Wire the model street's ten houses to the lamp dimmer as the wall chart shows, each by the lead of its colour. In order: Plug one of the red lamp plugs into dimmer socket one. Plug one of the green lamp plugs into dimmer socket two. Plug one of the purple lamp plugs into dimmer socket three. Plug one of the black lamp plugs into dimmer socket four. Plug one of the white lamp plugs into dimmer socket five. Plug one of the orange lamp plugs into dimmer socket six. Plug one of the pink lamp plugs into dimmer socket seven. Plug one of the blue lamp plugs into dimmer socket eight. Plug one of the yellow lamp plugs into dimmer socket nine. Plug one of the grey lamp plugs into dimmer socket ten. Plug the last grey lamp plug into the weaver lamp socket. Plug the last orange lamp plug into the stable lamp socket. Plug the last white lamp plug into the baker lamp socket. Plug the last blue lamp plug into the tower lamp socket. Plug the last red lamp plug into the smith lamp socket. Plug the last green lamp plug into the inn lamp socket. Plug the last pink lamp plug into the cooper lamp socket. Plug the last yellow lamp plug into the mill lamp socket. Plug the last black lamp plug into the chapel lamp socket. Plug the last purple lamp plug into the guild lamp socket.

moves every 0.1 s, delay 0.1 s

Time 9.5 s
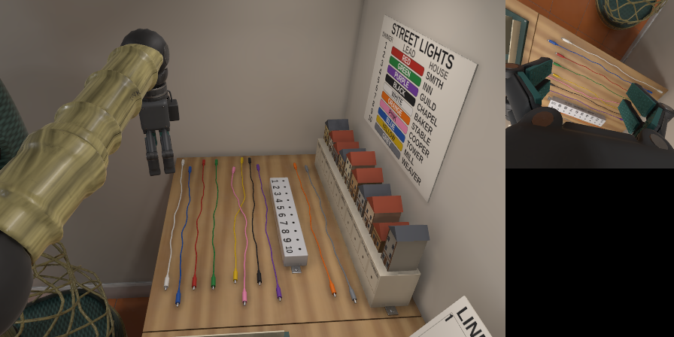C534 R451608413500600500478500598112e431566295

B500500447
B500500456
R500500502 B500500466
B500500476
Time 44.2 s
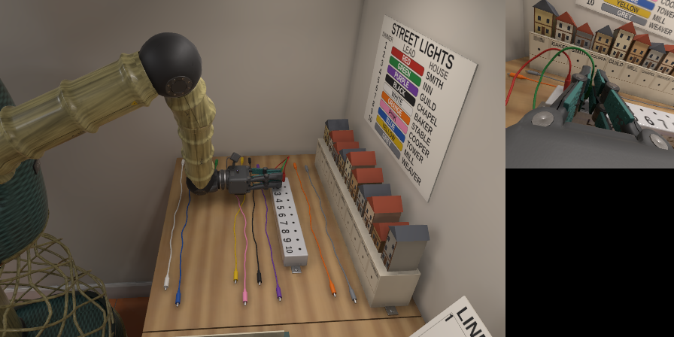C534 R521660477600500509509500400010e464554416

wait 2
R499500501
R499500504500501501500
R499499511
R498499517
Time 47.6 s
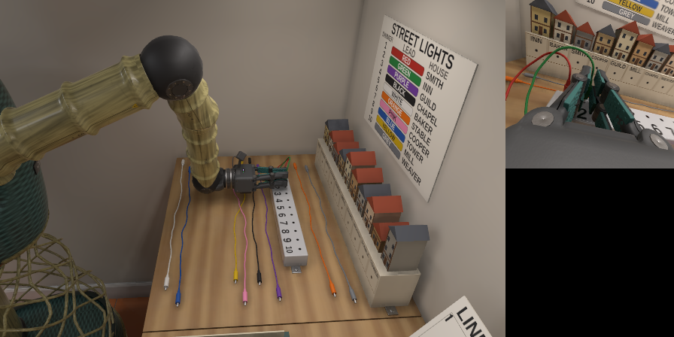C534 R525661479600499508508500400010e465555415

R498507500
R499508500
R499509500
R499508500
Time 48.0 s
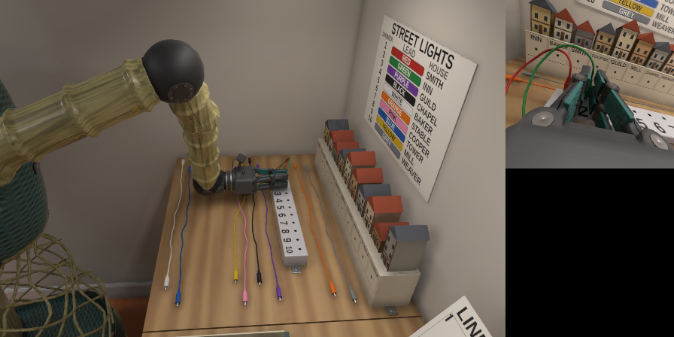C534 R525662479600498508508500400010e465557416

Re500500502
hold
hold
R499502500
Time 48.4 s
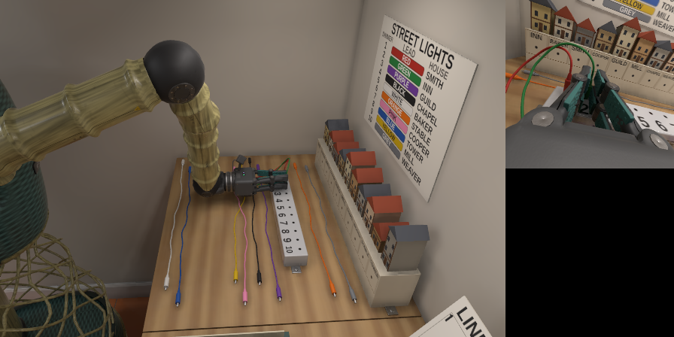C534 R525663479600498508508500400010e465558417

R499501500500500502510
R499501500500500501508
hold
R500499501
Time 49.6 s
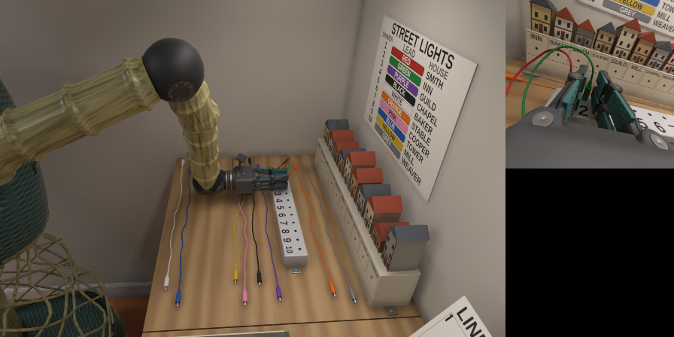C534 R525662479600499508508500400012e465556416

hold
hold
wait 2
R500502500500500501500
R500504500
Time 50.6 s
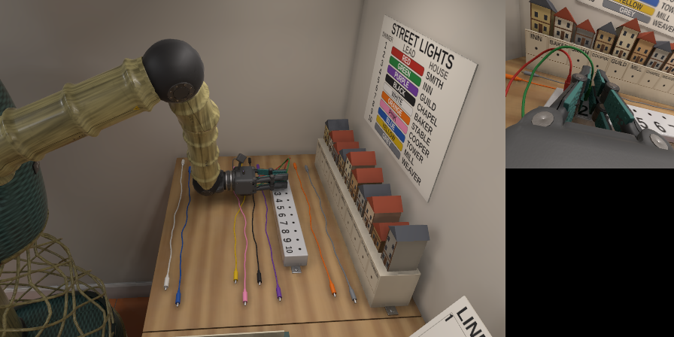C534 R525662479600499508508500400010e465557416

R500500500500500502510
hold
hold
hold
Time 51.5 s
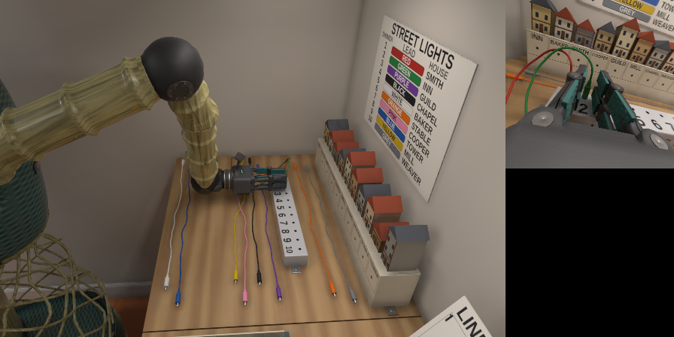C534 R522661478600501508508500400020e464553415

R483469486494494505500
R491470475488489510540e478444461
R498480463483484514500e473441450
R502492456481481516500e470446443
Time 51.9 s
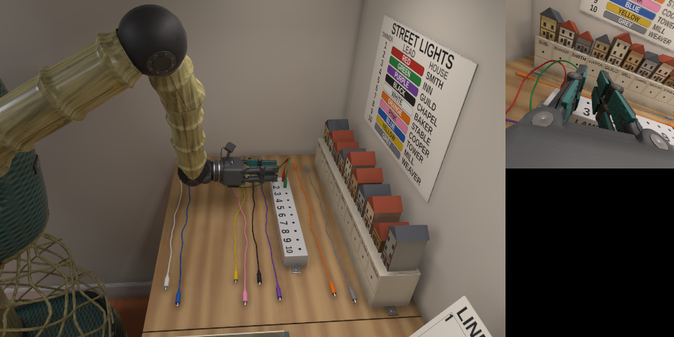C534 R516649470597513519520489403025e455532400

R503500452479480518500e468453441
R503502450478480519500e466458444
R503501450478479519500e466463449
R503501450478479519500e467470456
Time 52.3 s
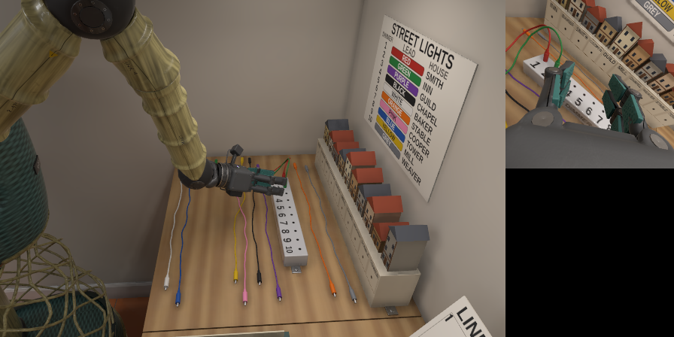C534 R518649449581545537553470420060e441514377

R503501449478480519500
R503501449478480519500
R504500448478480519500
R504501448477480519500
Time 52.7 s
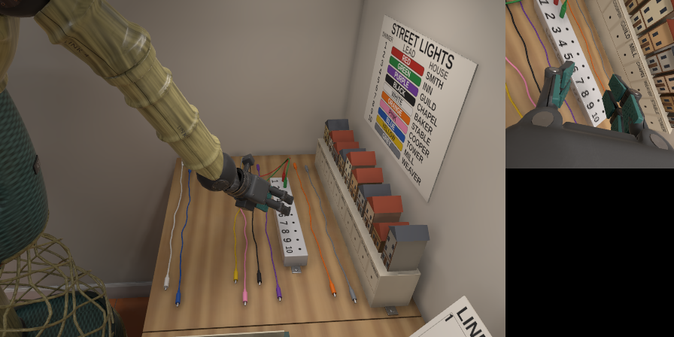C534 R518650427552577537581468451060e431508361

R504501448477480519500
R504502450478480518500e505506493
R504509453479481517500e515512501
R504521458480483516500e523517513
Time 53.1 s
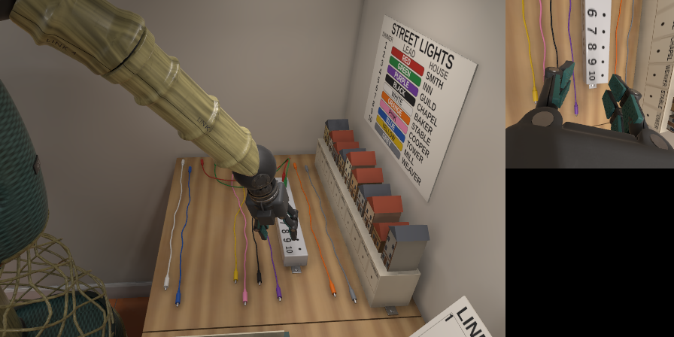C534 R519650405520596520598483487060e432510357

R504536470484487513500e529524520
R503545482488490509500e532528522
R501538491493494505500
R500524497
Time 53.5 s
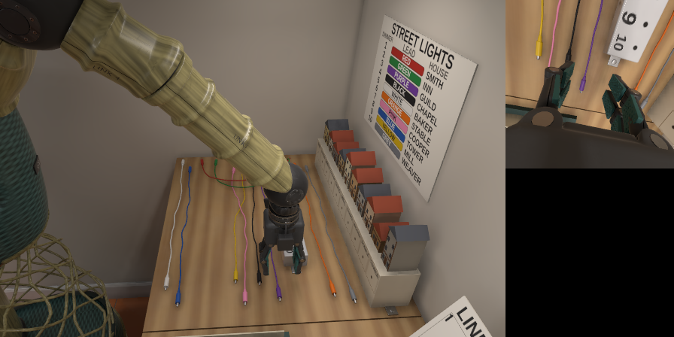C534 R520666392500600501600500507060e444520363

R499510500499500500500
hold
hold
hold
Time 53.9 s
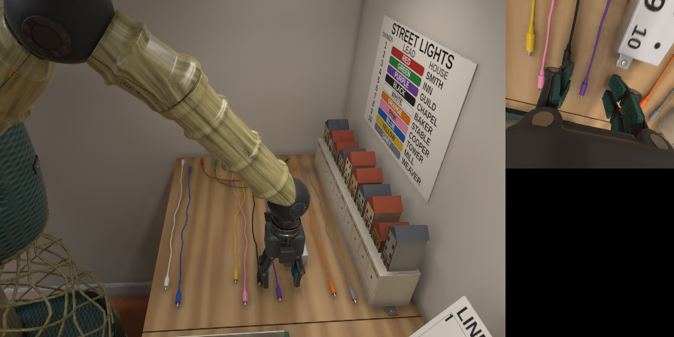C534 R520670392499600500600501508060e446522365

R500500500500500500460
R499501499500500500460
R498503498500500499460
R497504497500500499471
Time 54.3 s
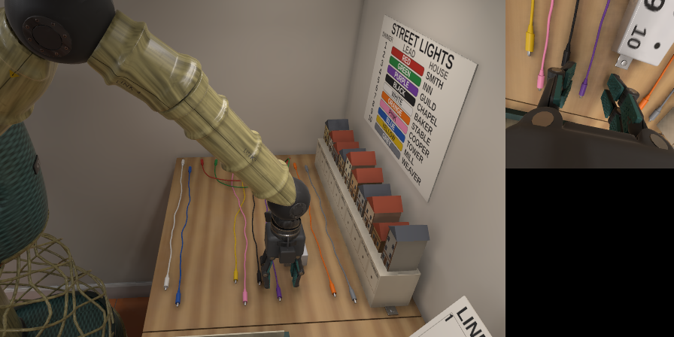C534 R520671392499600500600501508034e446522365

R497503496
R498503497
R499504499
R499505500
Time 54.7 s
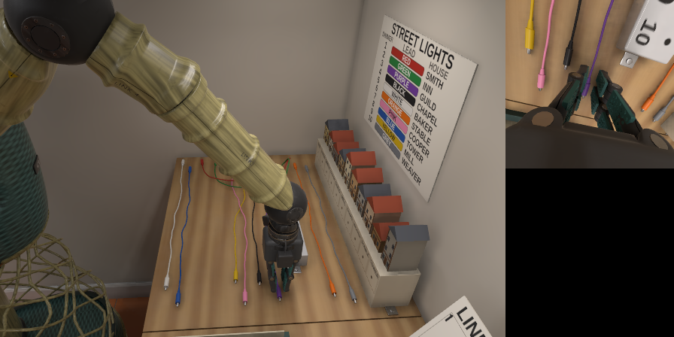C534 R519672390500600500600500508017e446522364

R499506500
R499506500
R500505500
R500505500
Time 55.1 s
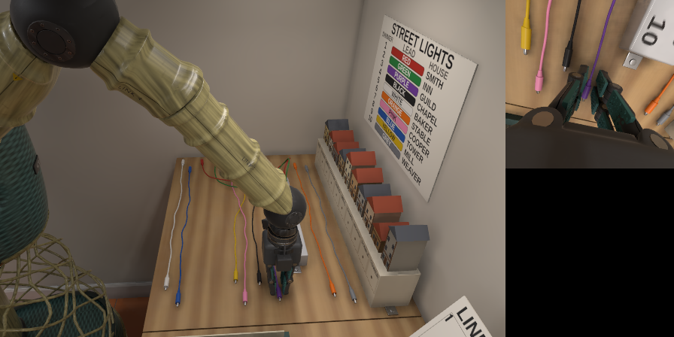C534 R519675390500600500600500508017e447524365

R500505501
R500500500
hold
hold
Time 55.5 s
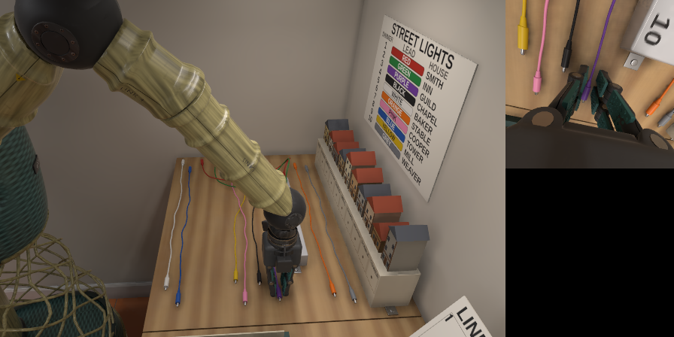C534 R519675390500600500600500508017e447524365

R499500501
hold
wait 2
R500499501500500500492
R500499501500500500492
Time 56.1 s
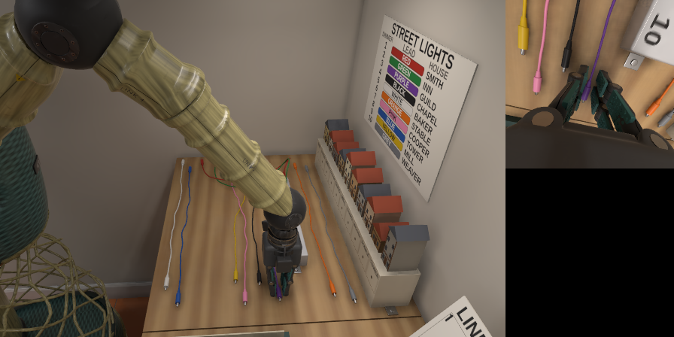C534 R519675390500600500600500508017e447524365

R500499500500500500484
hold
hold
hold
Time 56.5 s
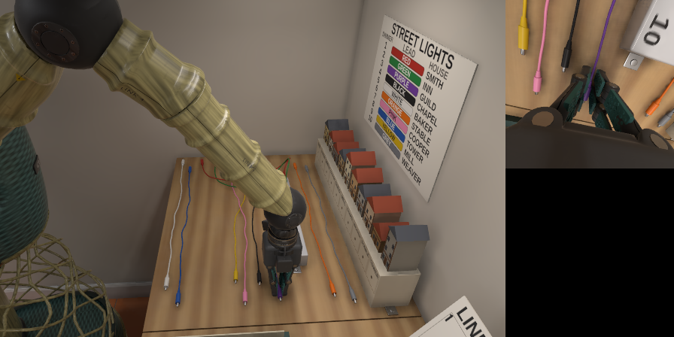C534 R519675390500600500600500508010e447524365

R499493501
R498486501500501500500
R494476505502503498500
R487468511506505495500
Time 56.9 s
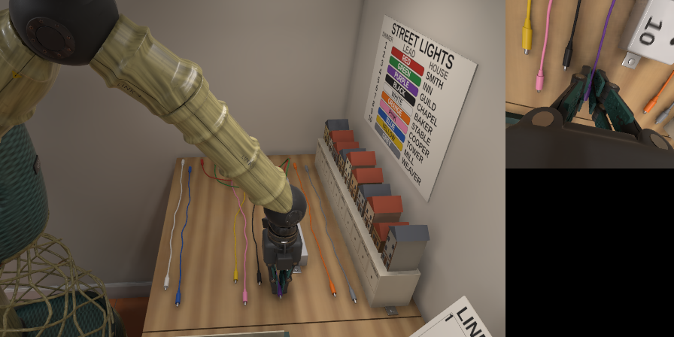C534 R518671390500600500600499507010e444520365

R476463521511509491500e464468481
R466464529515514488500e458465479
R461467535518517486500
R462471540519518484500
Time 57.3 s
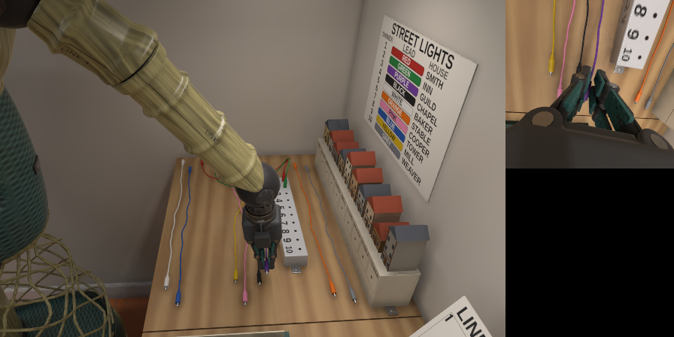C534 R507656401518597516598484489010e427505358

R471479546520518484500
R481487552521518484500
R490494557521519483500e507500525
R495498561521519482500e520507539
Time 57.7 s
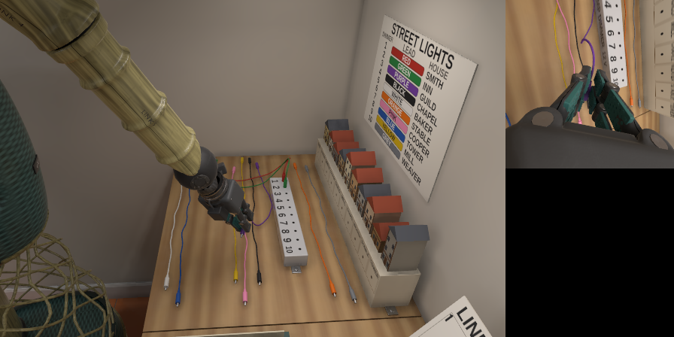C534 R497648421547581534584469456010e421498366

R496499563521519482500e529515546
R497499561522519482500e535523550
R505499555522519482500e540532550
R516499550521519482500e543540548
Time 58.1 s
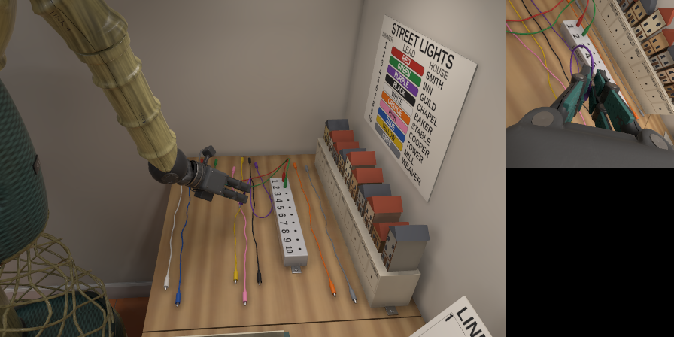C534 R496647447576553537558469425010e434507387

R531500542521519482500e543547543
R544500535521519482500e542552537
R551500530520519482500e539555533
R550502527519518483500e534555532
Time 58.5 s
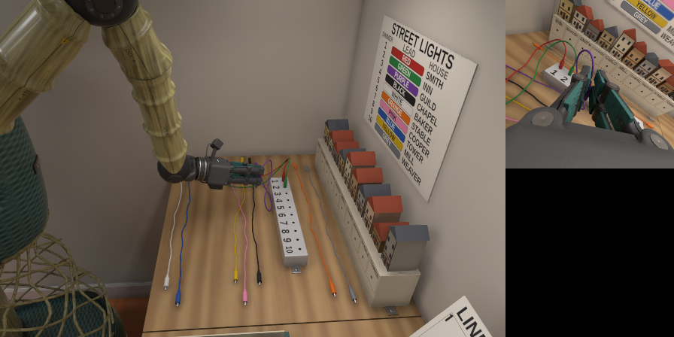C534 R511646464595521524527483405010e451527403

R538511521515514486500e528552528
R525519515510509491500e522545523
R513519507505505495500
R505516502
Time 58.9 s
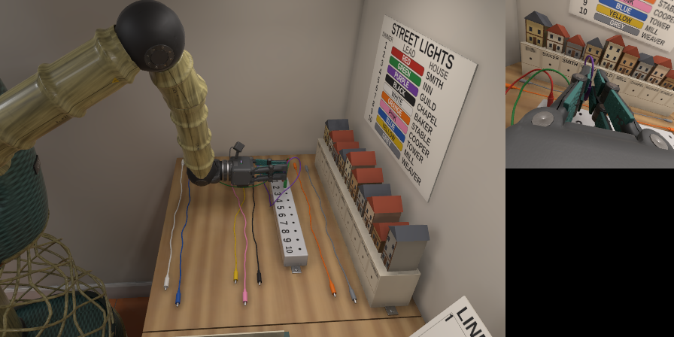C534 R525651472600501508508499400010e460544413

R500510501
hold
hold
hold
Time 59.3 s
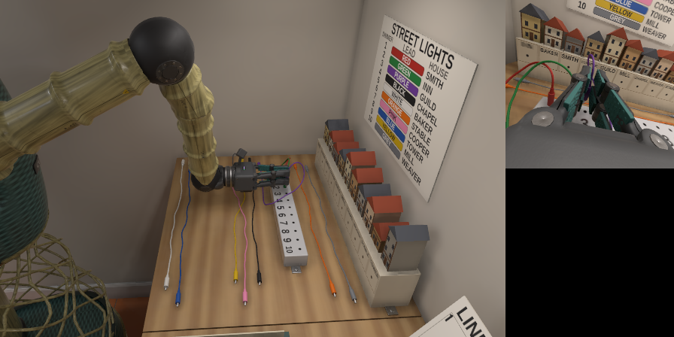C534 R526655473600500507507500400010e461547414

hold
R500502499
R500504498501500500500e504506495
R500505497e506509491
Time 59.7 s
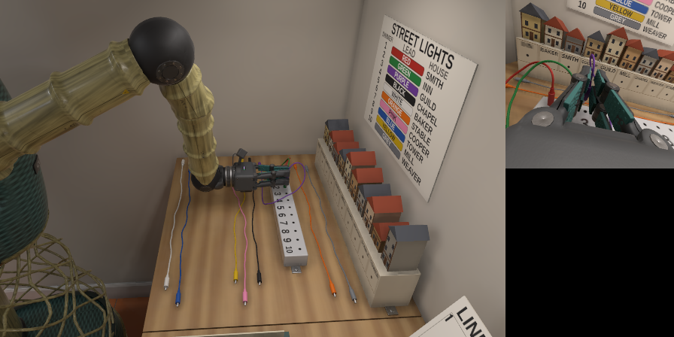C534 R526655472600500507507500400010e462548413

R501505497e505508492
R500504497500499499500e505507493
R500504498e505507492
R500505497e505507492
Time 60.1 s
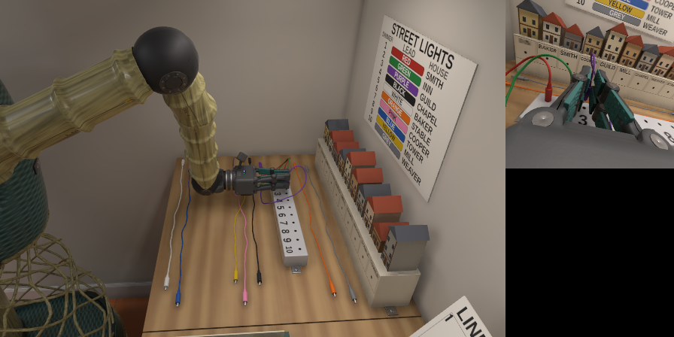C534 R526657471600500508508500400010e464551409

R500506497e504507494
R500505499
R500505500
R500505500
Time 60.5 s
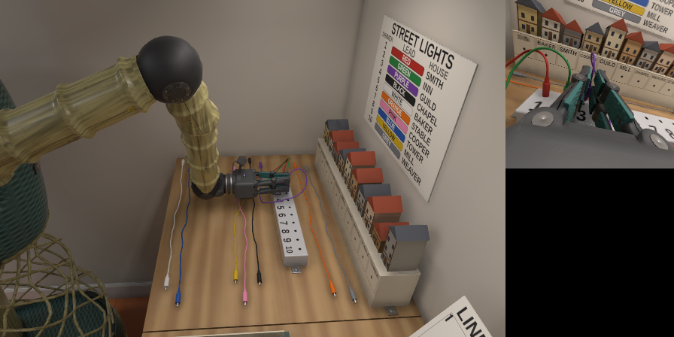C534 R526660470600499508508500400010e466554408

R500507500
R500508500
R501508500500500501500
R501509500
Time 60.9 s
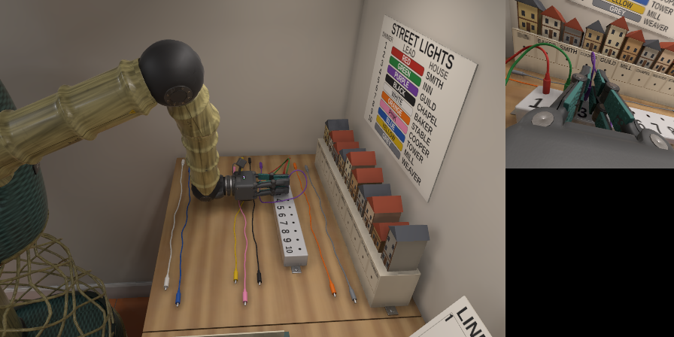C534 R526661470600499508508500400010e466556408

R501510500
hold
hold
R501503500
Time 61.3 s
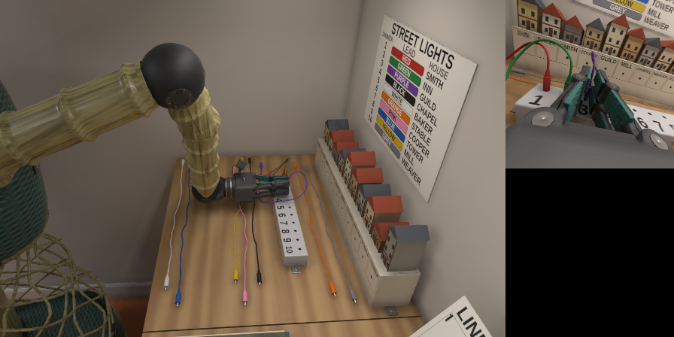C534 R526662470600498508508501400010e467557409

R500501500500500502510
R500500500
hold
hold
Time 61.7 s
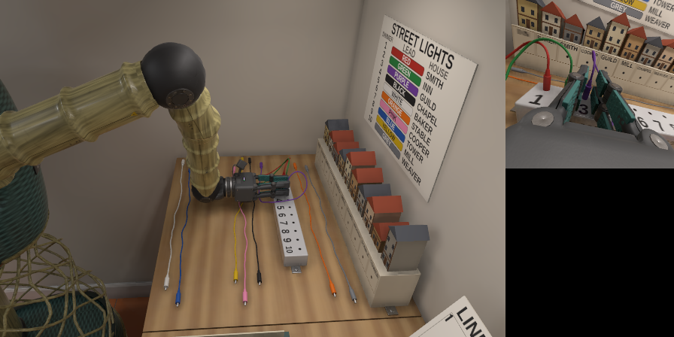C534 R526662470600500508508501400020e466556408

hold
R495499500
R489496499
R482486498499499500500e494484499
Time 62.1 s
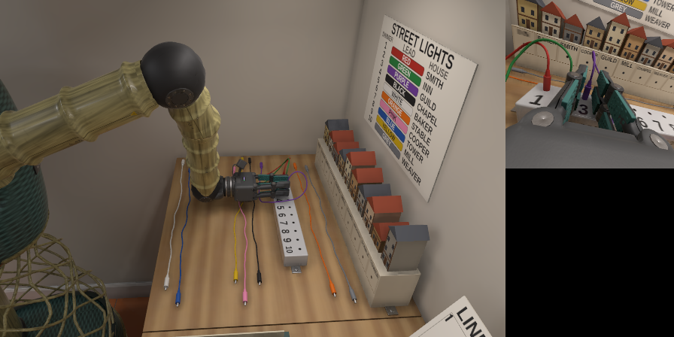C534 R524662470600500508508501400020e466555408

R478476496498498501500e489472494
R481470489493494506500e482456480
R487471480488489510540e475444466
R493480471484484513500e470442457
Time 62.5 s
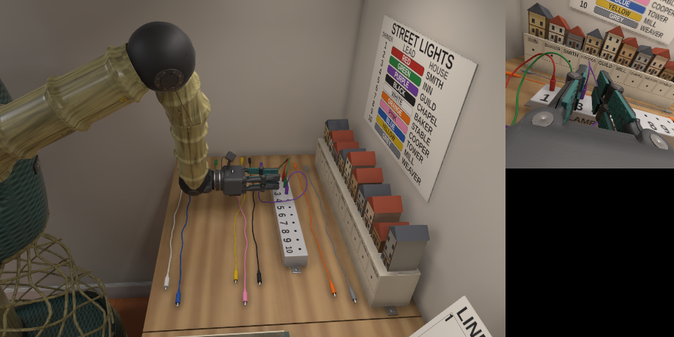C534 R516652467599507514515494401021e459538400

R495492465481482516500e468447452
R496499462479481518500e465452452
R496501461478480519500e463456455
R496502460478479519500e462461460
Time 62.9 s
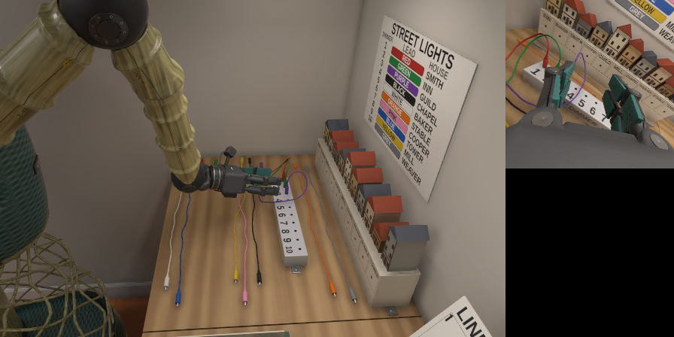C534 R514649451587536533544474414060e444517380

R496501460478479519500
R496501460478480519500
R496501459478480519500
R496501458477480519500
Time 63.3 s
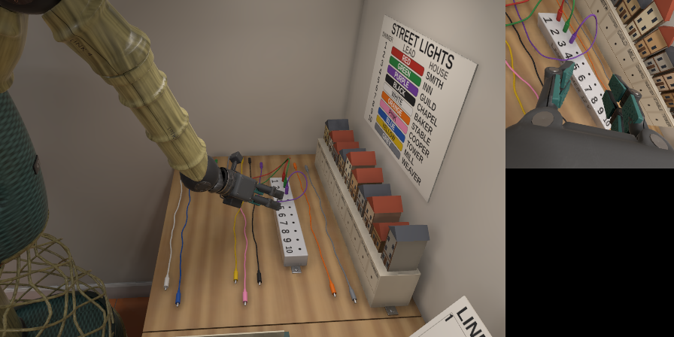C534 R512650434561569539575467443060e431506366

R497501458477480519500
R497501459478480518500
R497503461479481518500e502502497
R497512463479482517500e513509507
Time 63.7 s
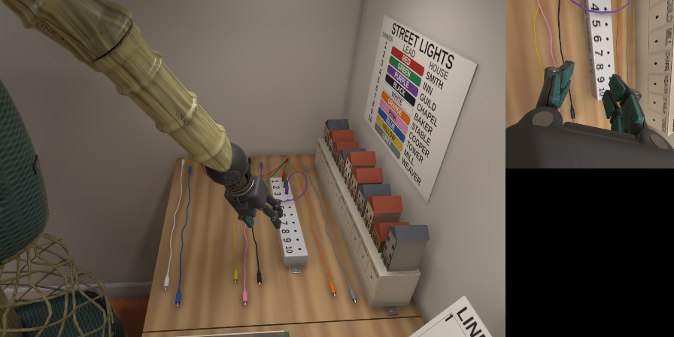C534 R510650416528592526595477478060e427504362

R498524467479482516500
R499537476483485513500
R500544485488490510500
R500537493493495506500e525522518
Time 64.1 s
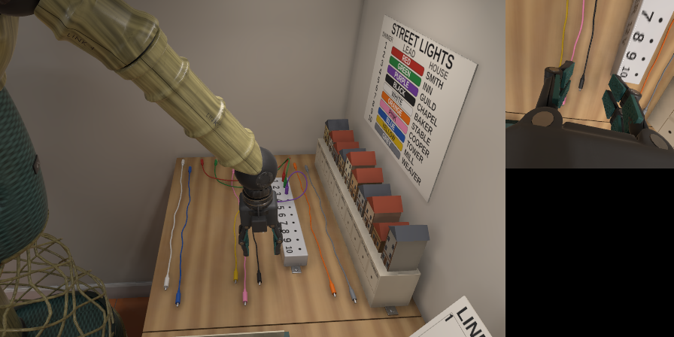C534 R508662403503600505600496505060e439513370

R500522498
R499509500
hold
hold
